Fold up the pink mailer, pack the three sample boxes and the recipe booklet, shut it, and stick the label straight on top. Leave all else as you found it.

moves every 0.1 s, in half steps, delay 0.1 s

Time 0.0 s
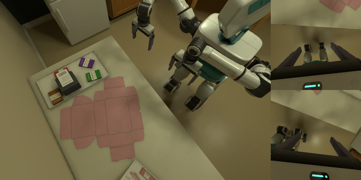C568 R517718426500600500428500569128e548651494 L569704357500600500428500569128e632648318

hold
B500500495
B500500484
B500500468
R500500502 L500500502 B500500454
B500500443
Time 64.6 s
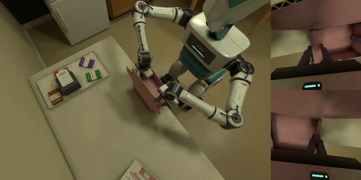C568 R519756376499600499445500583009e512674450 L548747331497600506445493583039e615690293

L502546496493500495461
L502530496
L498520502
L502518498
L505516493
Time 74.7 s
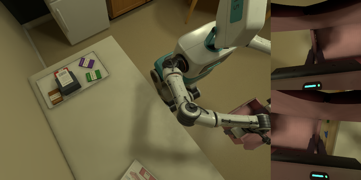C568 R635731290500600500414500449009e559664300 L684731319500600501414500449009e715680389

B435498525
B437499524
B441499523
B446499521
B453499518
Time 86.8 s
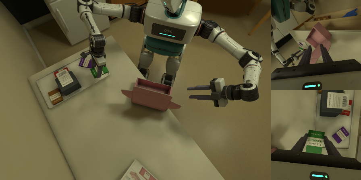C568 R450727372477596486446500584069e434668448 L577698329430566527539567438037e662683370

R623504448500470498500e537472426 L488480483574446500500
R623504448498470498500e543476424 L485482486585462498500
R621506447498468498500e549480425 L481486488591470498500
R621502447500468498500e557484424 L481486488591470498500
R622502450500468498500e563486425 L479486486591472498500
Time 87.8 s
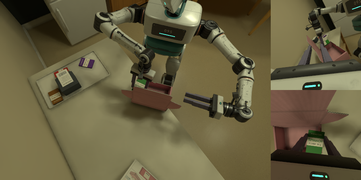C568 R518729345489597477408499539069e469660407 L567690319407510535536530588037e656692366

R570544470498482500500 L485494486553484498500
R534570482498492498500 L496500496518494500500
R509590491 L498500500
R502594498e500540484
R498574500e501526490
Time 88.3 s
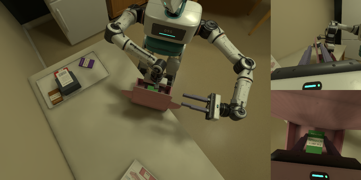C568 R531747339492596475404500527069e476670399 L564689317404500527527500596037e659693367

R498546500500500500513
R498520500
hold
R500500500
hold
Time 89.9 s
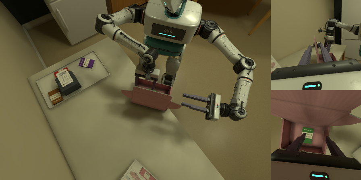C568 R514729350493596474403500526092e457661416 L564689317404500527527500596037e659693367

R394504566502498502503e416518585
R394504566e421524592
R394504566502498500503e430530599
R394504564
R394504564502500500503
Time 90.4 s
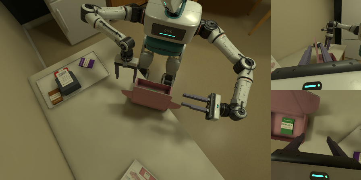C568 R485730367494596473403500524098e435669443 L564689317404500527527500596037e659693367

R394504564502498502500
R392504566502498502504
R392504566
R392504564502498502503
R392504564
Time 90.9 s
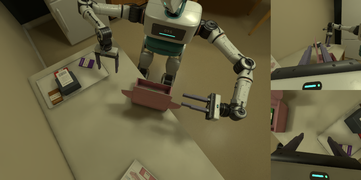C568 R456731385494596473403501522108e427684471 L564689317404500527527500596037e659693367

R392504566502500502503
R392504566502500500500
R392504564502498500503
R392504564502498502500e517540548
R400504561e514536538
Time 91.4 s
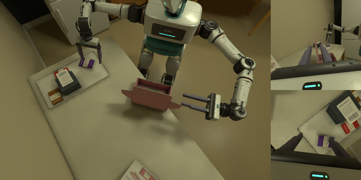C568 R426731403495596474402501520113e430698491 L564689317404500527527500596037e659693367

R437504539502500502500
R476502513
hold
R498500500
R498506500
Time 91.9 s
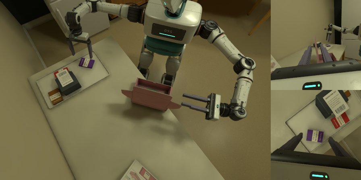C568 R416732409495596474402500520113e431700493 L564689317404500527527500596037e659693367

R500538498
R500570498502500500500
R500586500 L500500500
R498582500
R500564500e508518515
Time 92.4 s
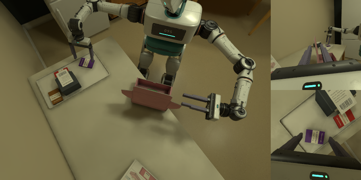C568 R415747409494597475402499520113e433702497 L564689317404500527527500596037e659693367

R500542500e505512509
R500520500
hold
hold
R500500500500500500481
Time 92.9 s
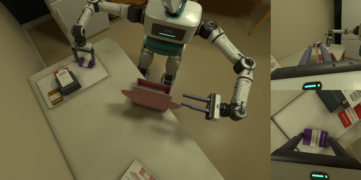C568 R415755409494597475402499520113e434704498 L565689317404500527527500596037e659693367

hold
hold
hold
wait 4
R500468500
R500432498
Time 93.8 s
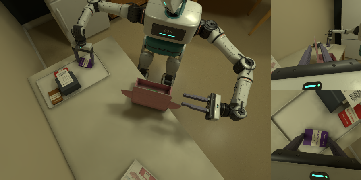C568 R415755409494597475402499520099e434704498 L564689317404500527527500596037e659693367

R500404498
R504394496
R526408487
R550434471500502500500
R576468454
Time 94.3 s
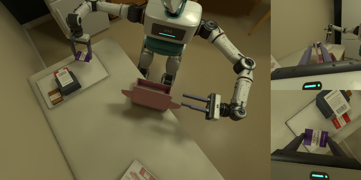C568 R419730407494597475402499520099e430697490 L564689317404500527527500596037e659693367

R595492442500502500500
R606502440
R608504438500502498500e491454437
R608504438e496442427
R608502438498502498500
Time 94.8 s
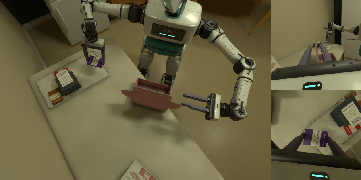C568 R446728391493597476403498523099e427684473 L564689317404500527527500596037e659693367

R608502438
R608504436
R608502436498502498500
R610502436e540448396
R608502436e552450395
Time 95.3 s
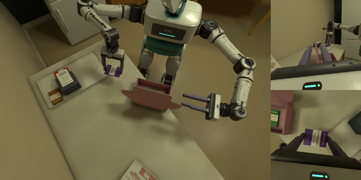C568 R476729375493597476403499525099e434669445 L564689317404500527527500596037e659693367

R608502436498502500500e560460396
R608502436e568470399
R608502436498502498500e577476406
R608502434e582482413
R606504434498502498500e590488418
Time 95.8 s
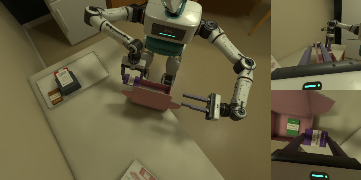C568 R506729358492597476404499527099e455661418 L564689317404500527527500596037e659693367

R604504435e593496426
R597512441e590504438
R571534456
R541558473
R516580486
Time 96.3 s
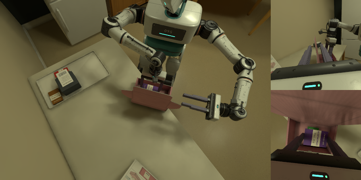C568 R530735344492597476404499527099e475663402 L565689317404500527527500596037e659693367

R503588494498502500500
R498572498
R500544498500500500513
R500520500e500504498
R500506500
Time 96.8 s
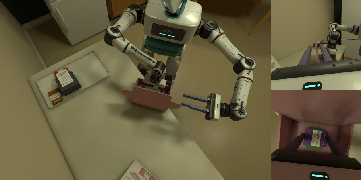C568 R531753343492597476404499528099e475671399 L564689317404500527527500596037e659693367

hold
hold
hold
hold
hold
R498456500
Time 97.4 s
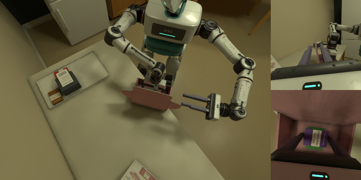C568 R532753343492597476404499528112e476671399 L565689317404500527527500596037e659693367

R498414500
R490400503498500500500e491454523
R473410509498502500500e482456530
R440440517496510504500e459468540
R408472526495516506500e438482547
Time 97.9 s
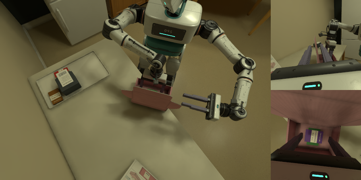C568 R527732344491596474404499530112e470660407 L565689317404500527527500596037e659693367

R388492531493518505500e425490556
R380498533493518507503e423498562
R378502530493518507500e428506564
R378502524493518507500e436510565
R377502516493518507500e443516562
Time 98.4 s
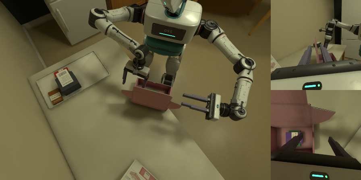C568 R495730352482593469411497545115e450660424 L565689317404500527527500596037e659693367

R377500506495516507500e451518557
R375502498495516506500e458520552
R374500490493516505500e465522546
R373500488493516507500e471522541
R372500489493516507500e476522535
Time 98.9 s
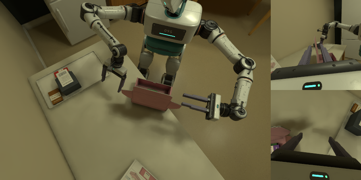C568 R461730352472590467419496559115e438666438 L564689317404500527527500596037e659693367

R374500490493516507500e480518532
R374500490493516507500
R375500488493514507500
R375502488493514505500
R375500488493516505500e495510506
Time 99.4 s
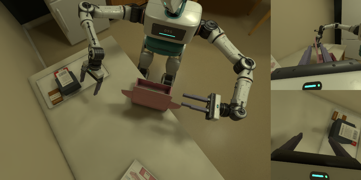C568 R426731349463587467428496570115e433672444 L565689317404500527527500596037e659693367

R375498488491516507500
R377498488491516507500
R374502490493516507500
R375500488493514507500e507510471
R379498486491514507500e510510461
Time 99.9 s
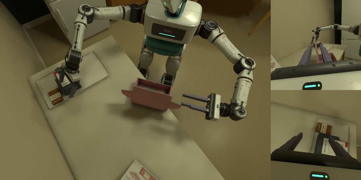C568 R391731346454583468440497580115e434676441 L564689317404500527527500596037e659693367

R389498487491514507500e513516455
R399500488493512505500e520520444
R423498489495510506500
R465498490
R495498493
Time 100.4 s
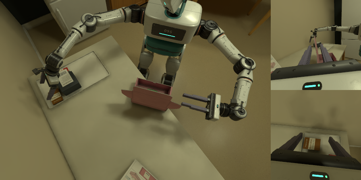C568 R364731344447579470449499586115e439680428 L564689317404500527527500596037e659693367

hold
R500500498
R500518502498498500500
R497552508498496500500
R497578510498496500500
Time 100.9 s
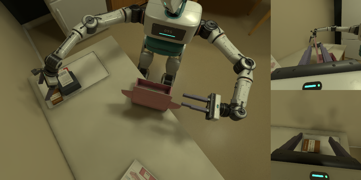C568 R364734344447578468449500586115e437682431 L565689317404500527527500596037e659693367

R499588506
R500574502
R500550500
R500526504
R497510510
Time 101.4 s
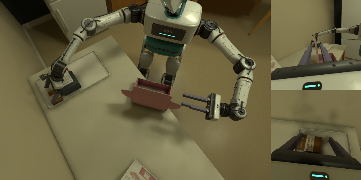C568 R363752345447578467447501585115e435689433 L564689317404500527527500596037e659693367

R492508515
R488506521
R490500517
R495490511e500488504
R502484496
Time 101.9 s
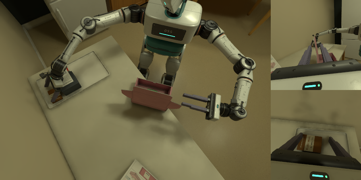C568 R362752348447578466447501585115e434688436 L564689317404500527527500596037e659693367

R515486476
R520504470
R510524483
R500526496
R500516500
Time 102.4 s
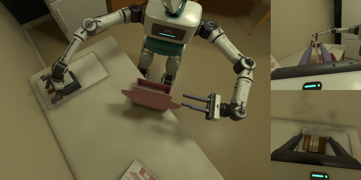C568 R364753344447578467447500585115e436689431 L565689317404500527527500596037e659693367

hold
hold
R500500500500500500480
hold
hold
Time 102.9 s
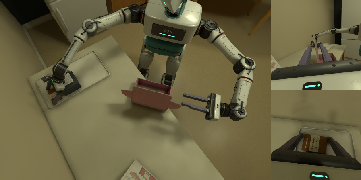C568 R365754343447578467447500585112e436689431 L565689317404500527527500596037e659693367

hold
hold
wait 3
R500468502
R500432502
R502402502
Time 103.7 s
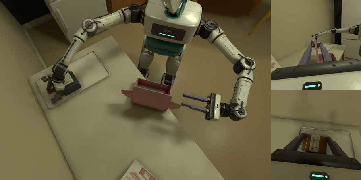C568 R364749344447578467447500585099e436686432 L564689317404500527527500596037e659693367

R506392501e506452505
R530408501500496500500e499448522
R560436505500492500500e489460545
R587470510500490500500
R610494508500488498500
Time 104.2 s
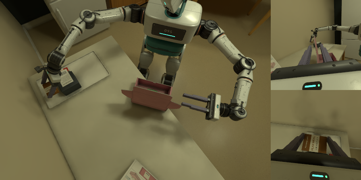C568 R374726345448578465444500583099e433676441 L565689317404500527527500596037e659693367

R622504510502486498500
R626506510502484498500e491494541
R628506511500484498500e494492532
R630506511500484498500e498492520
R630506511500484498500
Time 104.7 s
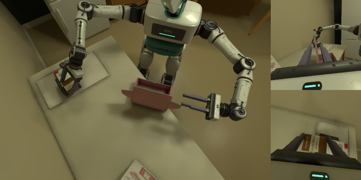C568 R407727348453578458433500574099e431674451 L565689317404500527527500596037e659693367

R630508511502486498500
R628506511502486498500
R630506511502484498500e508484483
R630506511500484498500e513478473
R630506511500484498500e518476466
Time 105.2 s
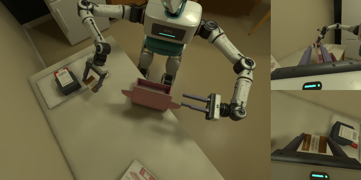C568 R442728351460578452423500564099e433671448 L564689317404500527527500596037e659693367

R630506511502484498500e523474456
R630506511502484498500e528472449
R628504507500484498500e537470440
R627504502500484500500e544470435
R625504494500484500500e555474428
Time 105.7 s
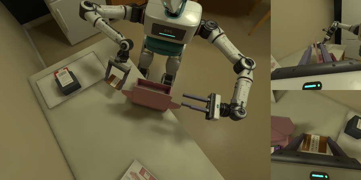C568 R477729354467578447415500552099e442662433 L564689317404500527527500596037e659693367

R623502482500482498500e563476427
R620500467500482498500e569482427
R620498457500480498500e574488430
R620498451500480500500e578494432
R617498449500480500500e579500439
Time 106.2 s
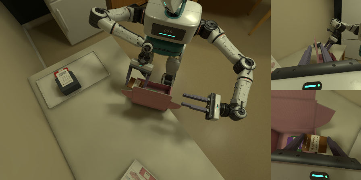C568 R511729347476578443407500537099e463658413 L564689317404500527527500596037e659693367

R595518459498484498500e564512451
R566540469498488498500e547522461
R534566482e526532469
R511584493e513542473
R502574498e506538481
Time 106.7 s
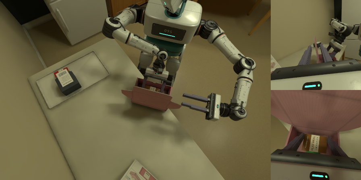C568 R531740338483578440404500528099e475665402 L565689317404500527527500596037e659693367

R500548500500498500513
R500522502
hold
hold
R498502500
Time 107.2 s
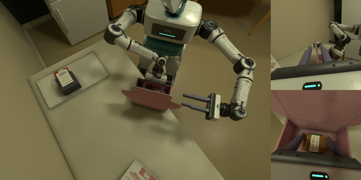C568 R531749338483578440404500527110e476668400 L565689317404500527527500596037e659693367

hold
hold
hold
R500456500
R496414502500502500497
